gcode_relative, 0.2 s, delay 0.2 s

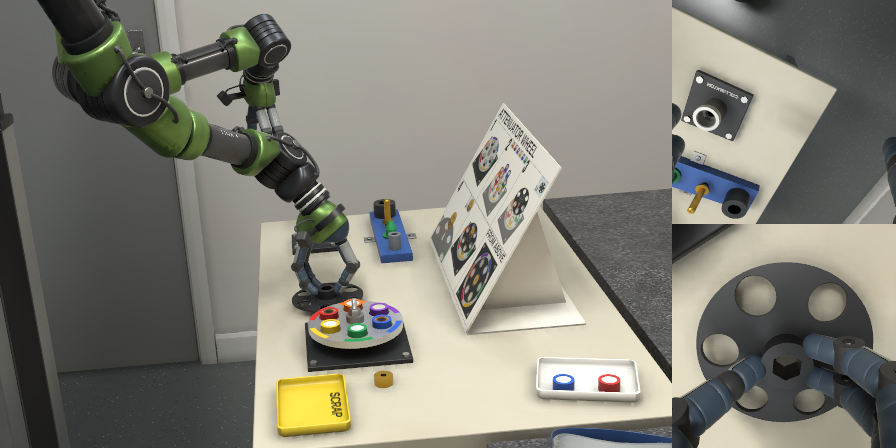R 440 108 30, 0 -1 -100, -95 30 -1, 23, tips 0 -20 144, 12 21 146, -12 21 146. L 309 458 186, 0 0 -100, -43 90 0, 126, tips 0 75 145, 12 -74 147, -12 -74 147. Base. Camera 562 -1539 743, -6 94 -34, 100 4 -7

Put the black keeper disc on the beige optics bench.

T1 G91 G1 X0.3 Y0.1 Z-0.2 A0.0 B0.0 C0.0 S8.5
T1 M100 (thumb) 0.0 -1.9 0.6
T1 M100 (index) 0.0 1.2 0.8
T1 M100 (middle) 0.0 1.4 0.5
